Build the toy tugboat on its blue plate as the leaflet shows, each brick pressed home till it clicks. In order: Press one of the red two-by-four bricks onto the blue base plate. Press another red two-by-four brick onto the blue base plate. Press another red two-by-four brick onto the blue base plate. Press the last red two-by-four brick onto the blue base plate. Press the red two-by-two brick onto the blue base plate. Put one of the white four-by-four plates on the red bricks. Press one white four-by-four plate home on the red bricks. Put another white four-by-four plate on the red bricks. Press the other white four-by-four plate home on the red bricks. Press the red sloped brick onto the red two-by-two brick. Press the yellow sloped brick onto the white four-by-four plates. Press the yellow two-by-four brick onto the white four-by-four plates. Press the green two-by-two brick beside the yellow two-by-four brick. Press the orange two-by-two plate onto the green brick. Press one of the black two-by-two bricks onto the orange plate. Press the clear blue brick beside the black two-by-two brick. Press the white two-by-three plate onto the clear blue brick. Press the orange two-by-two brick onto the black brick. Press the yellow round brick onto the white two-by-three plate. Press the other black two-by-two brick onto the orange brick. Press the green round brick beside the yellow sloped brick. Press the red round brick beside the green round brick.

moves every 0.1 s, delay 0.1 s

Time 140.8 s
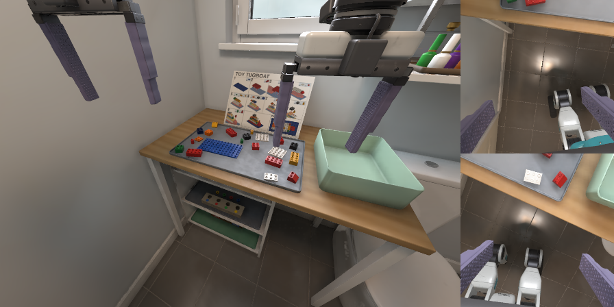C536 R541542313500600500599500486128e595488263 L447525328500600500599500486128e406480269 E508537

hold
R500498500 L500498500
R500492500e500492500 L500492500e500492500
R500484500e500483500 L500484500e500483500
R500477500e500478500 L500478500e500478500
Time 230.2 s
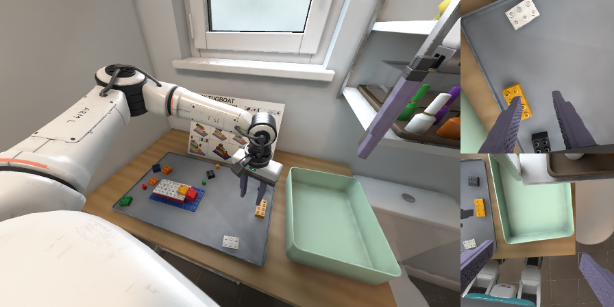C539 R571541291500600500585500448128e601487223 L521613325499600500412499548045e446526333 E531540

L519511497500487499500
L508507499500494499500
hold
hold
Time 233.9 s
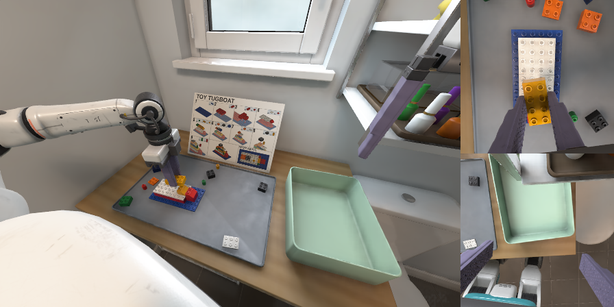C539 R571541291500600500585500448128e601488223 L450606339501600500518500598030e384538302 E531540

L495510502500506501500
L498503501
hold
L500500500
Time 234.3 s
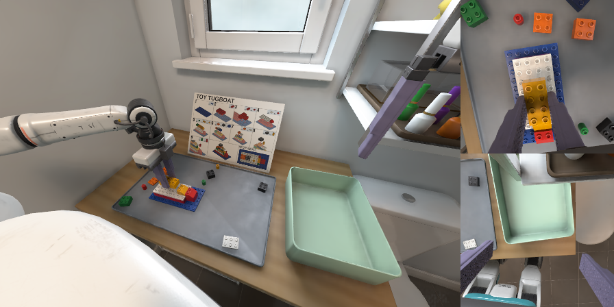C539 R571541291500600500585500448128e601487223 L445610341500600500529500596030e382539300 E531540

L501501500
L501505500
L501510500
L501512500
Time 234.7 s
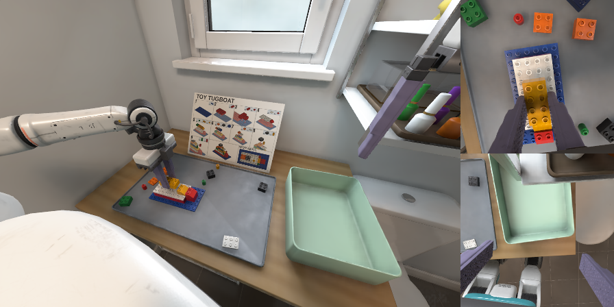C539 R571541291500600500585500448128e601487223 L446611341500600500529500596030e383539300 E531540

L501510500
L501507500
L500505500
L500504500
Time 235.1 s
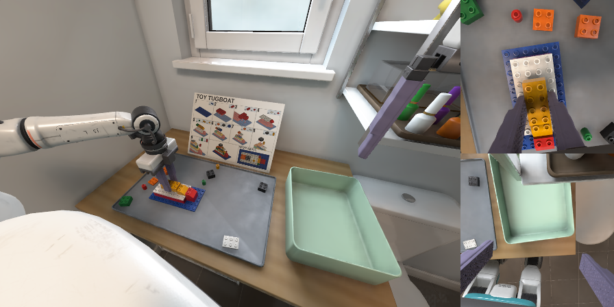C539 R571541291500600500585500448128e601487223 L446615341500600500529500596030e383539301 E531540

L500503500
L500502500
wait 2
L500505500
L500508500
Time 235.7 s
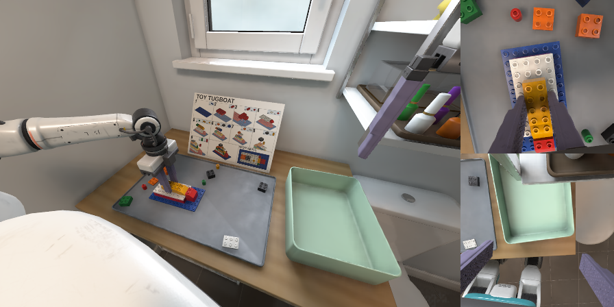C539 R571541291500600500585500448128e601487223 L446616341500600500528500596030e383539301 E531540

L500510500
L500513500500500500500
hold
hold
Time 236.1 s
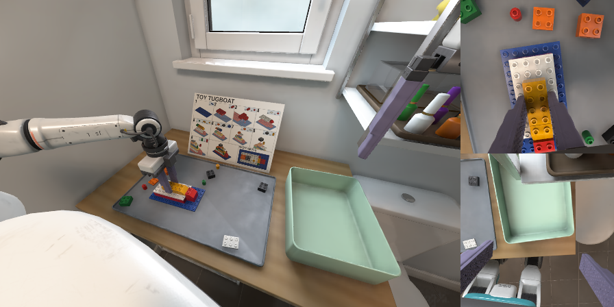C539 R571541291500600500585500448128e601488224 L446617341500600500528500596030e383539302 E531540

hold
L500505500
L500501499500500500510
L500500499500500500509
hold
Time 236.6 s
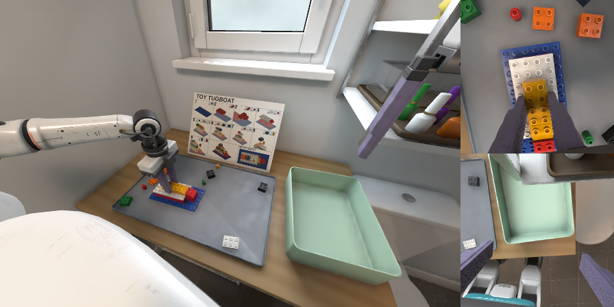C539 R571541291500600500585500448128e601487223 L446617340500600500528500596030e383539300 E531540

hold
hold
hold
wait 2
L500491500
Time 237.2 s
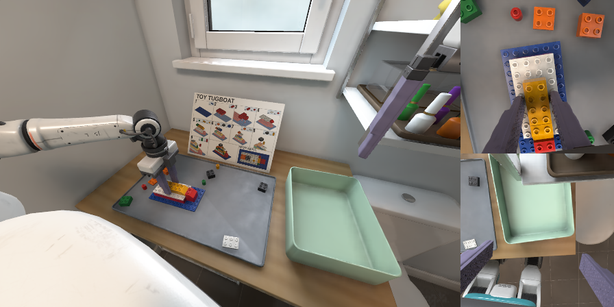C539 R571541291500600500585500448128e601487223 L446617340500600500528500596039e383539301 E531540

L497481500
L486472497500499500500
L473469493499496500506e486511475
L459483490499492500500e482519464
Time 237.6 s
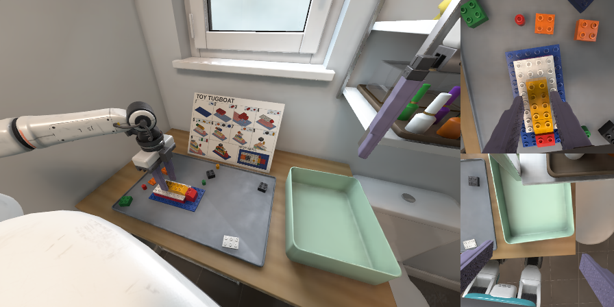C539 R571541291500600500585500448128e601487223 L444610340500600500528500596039e381539297 E531540

L450500488500488500500e481522455
L447512487500486500500e484520452
L447518486499486501500e488516454
L452519488500487501500e493513459
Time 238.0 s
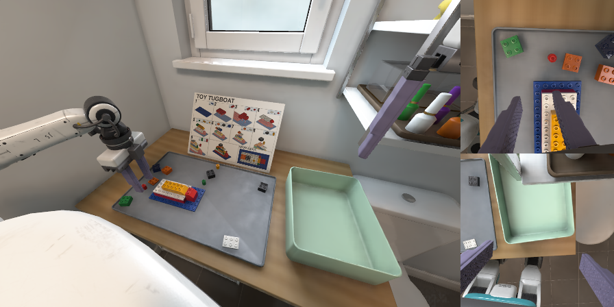C539 R571541291500600500585500448128e601487223 L424607335501600500512500599045e373548279 E531540

L459518490500488501500e496510467
L472516493500492501500
L484512497500495501500
L494507499
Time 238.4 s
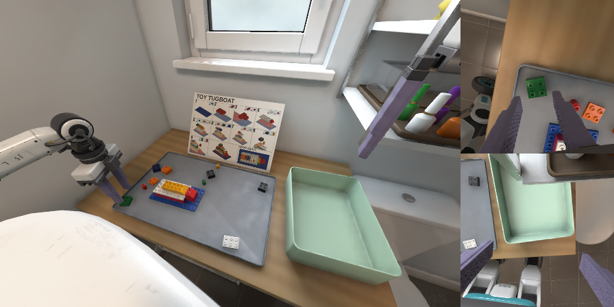C539 R571541291500600500585500448128e601488223 L406615330501600500495500600045e371553264 E531540

hold
L500500500
hold
L500500500500500500492
L500502500
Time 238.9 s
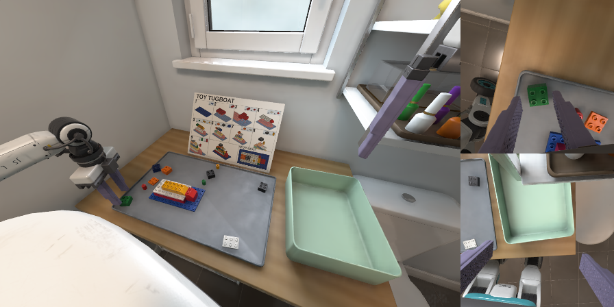C539 R571541291500600500585500448128e601487223 L404617330500600500493500600045e371553263 E531540

L500504501
L500506501500501500500
L501509501
L500512501
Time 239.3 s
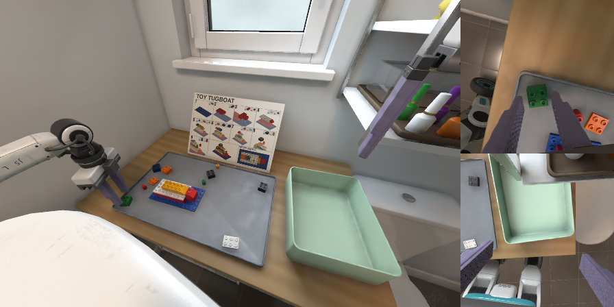C539 R571541291500600500585500448128e601487223 L404619330500600500494500600037e371552263 E531540

L500514500e501503500
L500513500
L500509500
L500504500
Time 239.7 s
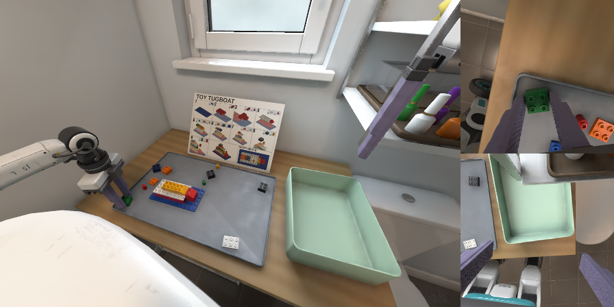C539 R571542291500600500585500448128e601488223 L405625330500600500494500600037e371553263 E531540

L500501500
hold
L500500500500500500481
hold
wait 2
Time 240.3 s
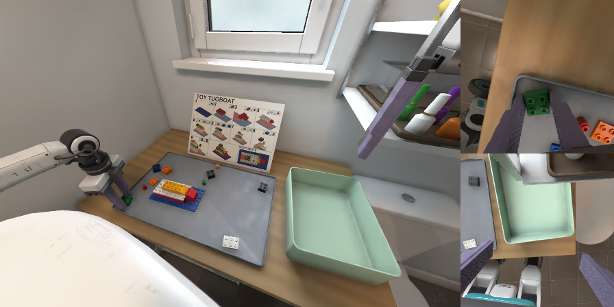C539 R571542291500600500585500448128e601488223 L405625330500600500494500600037e371553263 E531540

hold
hold
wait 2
L507491503500502500500
L516482507500504500500
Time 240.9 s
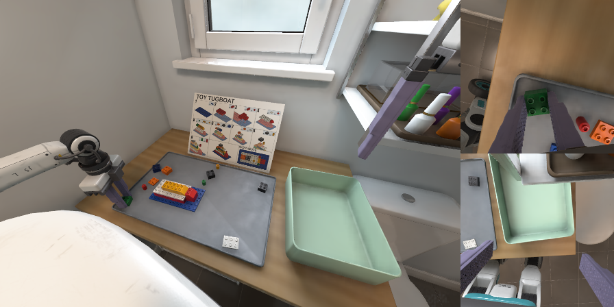C539 R571542291500600500585500448128e601488223 L405625331500600500494500600030e371553264 E531540

L531476514500510500500
L544473521500516500500e507490544
L550474523499518500500
L549479521499517500500
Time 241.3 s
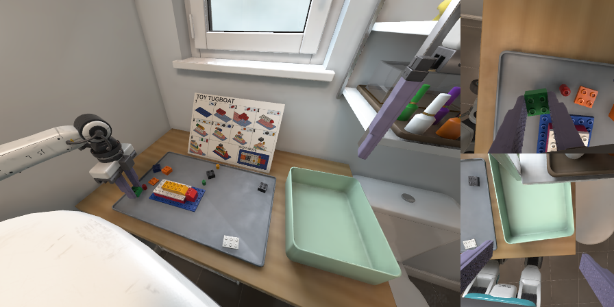C539 R571541291500600500585500448128e601488223 L417615337500600500509500600030e373549276 E531540

L537489516500512499500
L522498510501507499500
L510501504
L503500502500501499500
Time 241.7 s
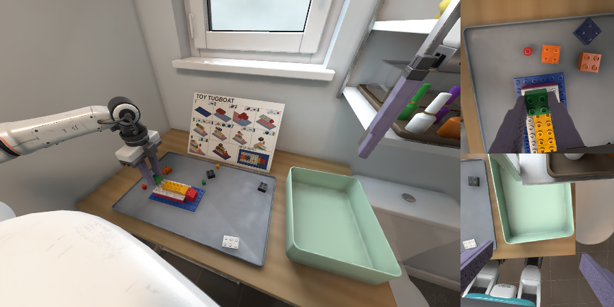C539 R571541291500600500585500448128e601487223 L434610344500600500528500596030e379542293 E531540

L500500500
hold
L500501500
L500505500
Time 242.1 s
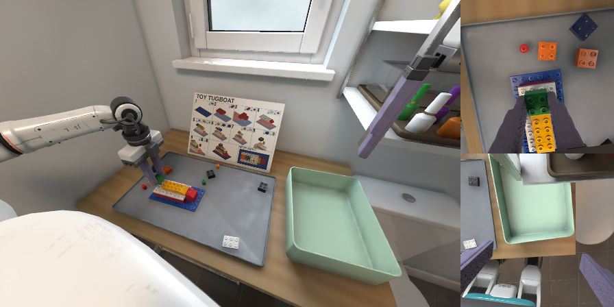C539 R571541291500600500585500448128e601487223 L434610344500600500528500596030e379542293 E531540

L500510500
L500512500
L500511500
L501507500
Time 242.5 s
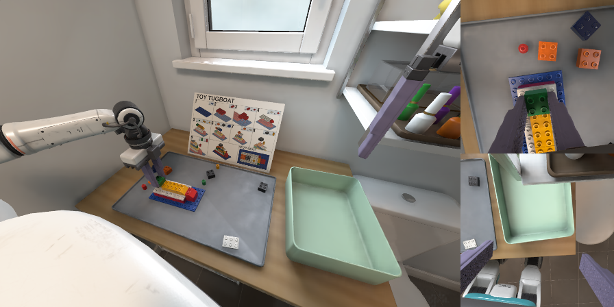C539 R571541291500600500585500448128e601487223 L434613344500600500528500596030e379542293 E531540

L501505500
L500504500
L500503500
L500502500
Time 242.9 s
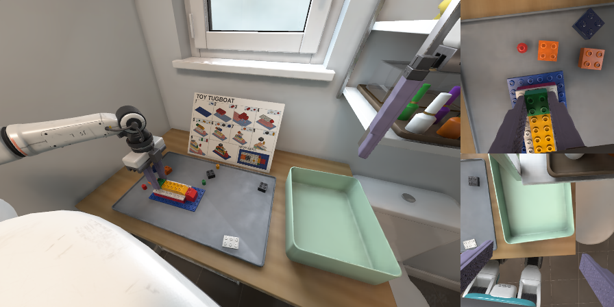C539 R571541291500600500585500448128e601487223 L434616344500600500528500596030e379542294 E531540

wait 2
L500504500
L500507500
L500507500
hold
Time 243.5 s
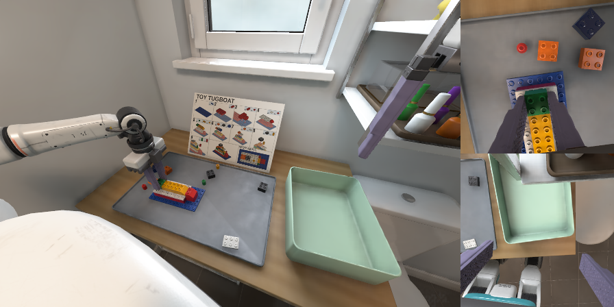C539 R571541291500600500585500448128e601488224 L434617344500600500528500596030e379542294 E531540

hold
L500502500
L500500500500500500510
L500500500500500500509
hold
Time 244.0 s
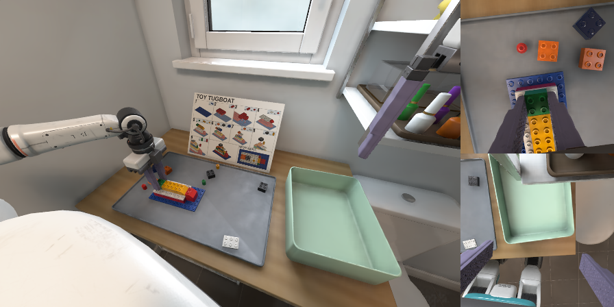C539 R571541291500600500585500448128e601487223 L434617344500600500528500596030e379542294 E531540

hold
hold
hold
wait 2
L500489500
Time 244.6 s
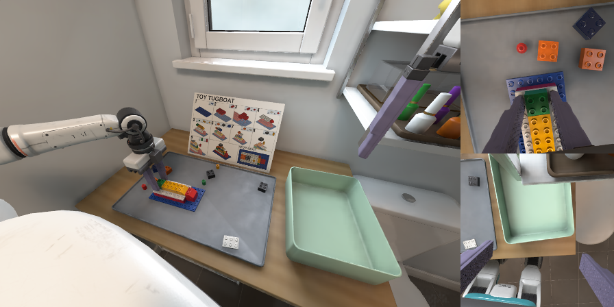C539 R571541291500600500585500448128e601487223 L434617344500600500528500596039e379542294 E531540

L499479501500499500500
L494474505500490500500
L488475510500480500497
L484485512500471500500
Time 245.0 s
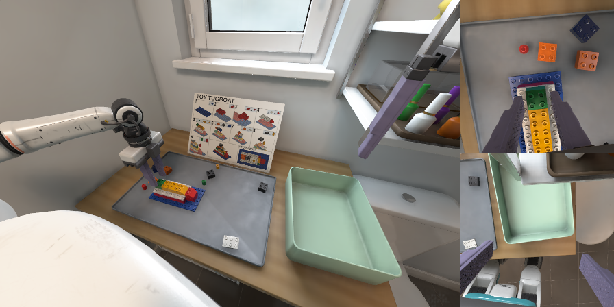C539 R571541291500600500585500448128e601487223 L433608345500600500518500598039e378542293 E531540

L483497513500465500500e500503498
L484505513500463500500e500504499
L484508512500463501500
L485511511500463501500
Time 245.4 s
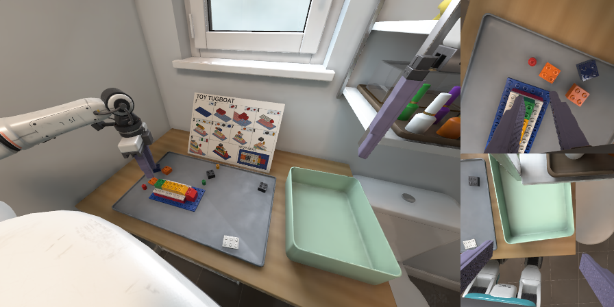C539 R571541291500600500585500448128e601487223 L425607351500600500466500594036e378543292 E531540

L488513510500463500500
L491515508500464500500
L493516505501468500500
L496514503501477500500
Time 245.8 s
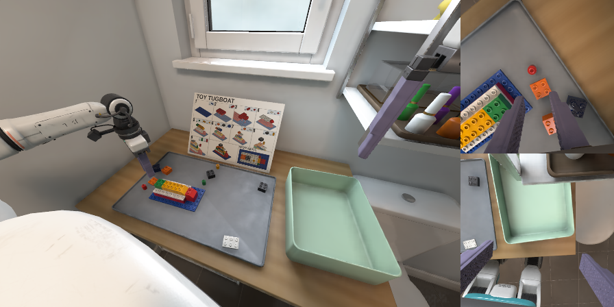C539 R571541291500600500585500448128e601487223 L421612354500600499426501567036e379542293 E531540

L499511501500486500500
L500506500
hold
hold
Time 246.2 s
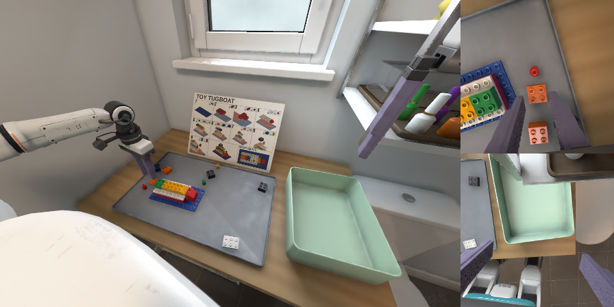C539 R571541291500600500585500448128e601487223 L420617355500600500412500548036e379542293 E531540

L501507500
L501515500
L501519500
L500519500
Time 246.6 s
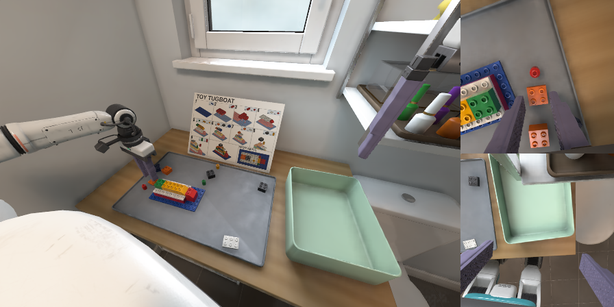C539 R571541291500600500585500448128e601487223 L420620355500600500412500548036e379542294 E531540

L500514500
L500508500
L500504500
hold
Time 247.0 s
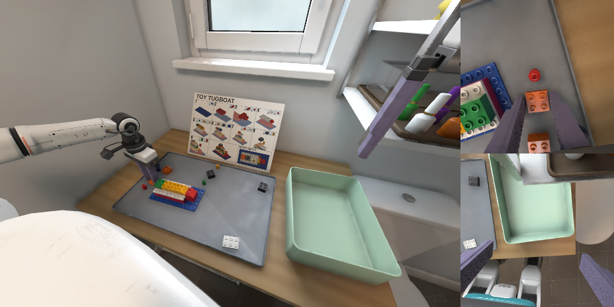C539 R571541291500600500585500448128e601487223 L420626355500600500412500548036e379541295 E531540

hold
L500500500500500500482
hold
hold
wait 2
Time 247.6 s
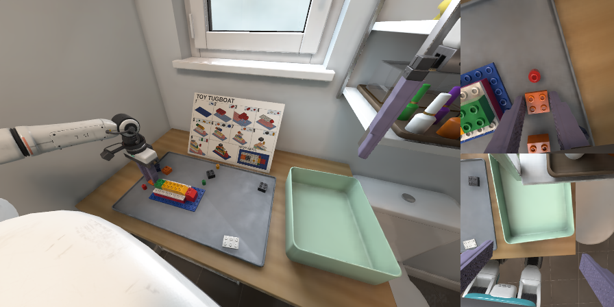C539 R571541291500600500585500448128e601487223 L420627355500600500412500548031e380541295 E531540

hold
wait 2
L500488500
L501474499500501500500e498504494
L505462496500506500500e497505494
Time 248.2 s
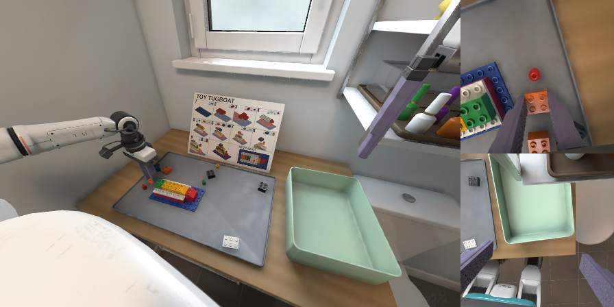C539 R571541291500600500585500448128e601487223 L420621355500600500413500549031e379542293 E531540

L508457494500513500500e498503496
L509467492500524501500
L510481491499534501500
L512492490499539500500
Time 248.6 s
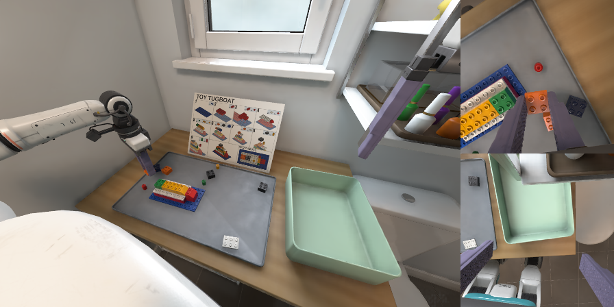C539 R571541291500600500585500448128e601488223 L424607352500600500434499575031e378543292 E531540

L514497489499540500500
L515501488500540500500
L515503488500539500500
L513504489500537499500
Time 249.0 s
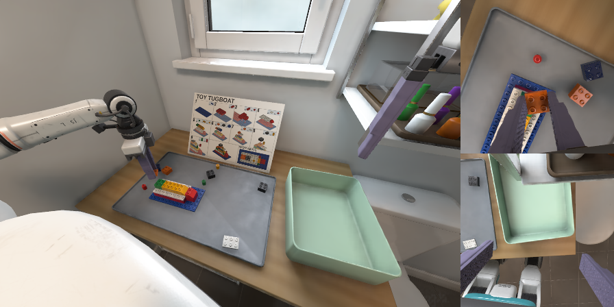C539 R571541291500600500585500448128e601488223 L430607347499600500488500599031e378542293 E531540

L512506490499534499500e502503501
L508507493499525500500
L505507497500515500500
L502505498500507500500
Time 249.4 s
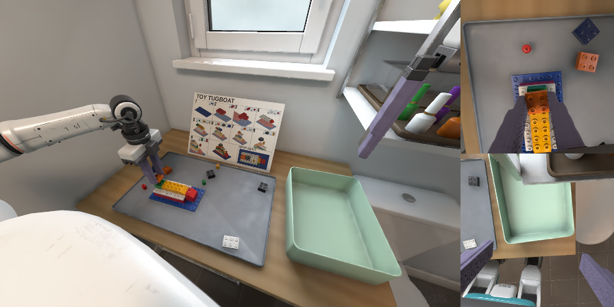C539 R571541291500600500585500448128e601487223 L434609344500600500525500597031e379542293 E531540

hold
hold
L500503501
L500506501
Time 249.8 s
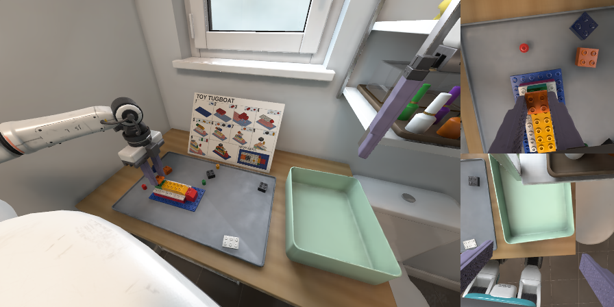C539 R571541291500600500585500448128e601487223 L434611344500600500529500596031e379542293 E531540

L500506501
L500505501
L500504500
L500503500
